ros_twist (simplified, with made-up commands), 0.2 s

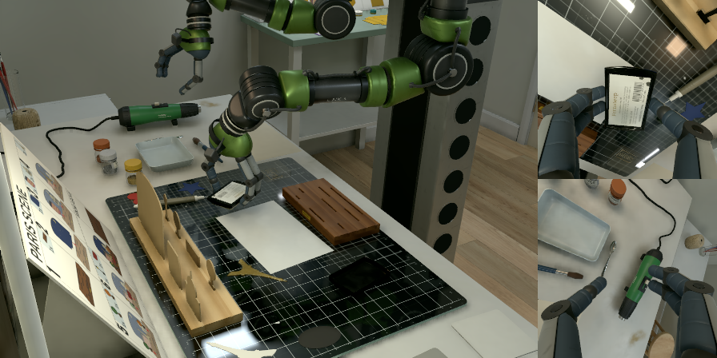R 423 -344 157, 48 -22 -85, 42 -79 44, 57, tips 0 -38 145, 12 36 146, -12 36 146. L 455 81 55, 0 0 -100, 53 -85 0, 55, tips 0 36 145, 12 -36 147, -12 -36 147. Base. Camera 861 1024 634, -41 -78 -47, -89 46 0

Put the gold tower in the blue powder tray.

right_twist: {linear: {x: 0.000, y: 0.000, z: 0.000}, angular: {x: 0.00, y: 0.00, z: 0.00}}
right_gripper: {position: 0.057}
right_thumb: {thumb_x: 0.000, thumb_y: 0.000, thumb_z: 0.000}
right_index: {index_x: 0.000, index_y: 0.000, index_z: 0.000}
right_middle: {middle_x: 0.000, middle_y: 0.000, middle_z: 0.000}
left_twist: {linear: {x: 0.013, y: 0.036, z: 0.001}, angular: {x: 0.00, y: 0.00, z: 0.04}}
left_gripper: {position: 0.040}
left_thumb: {thumb_x: 0.000, thumb_y: 0.000, thumb_z: 0.000}
left_index: {index_x: 0.000, index_y: 0.000, index_z: 0.000}
left_middle: {middle_x: 0.000, middle_y: 0.000, middle_z: 0.000}
cmd_vel: {linear: {x: 0.000, y: 0.000}, angular: {z: 0.00}}
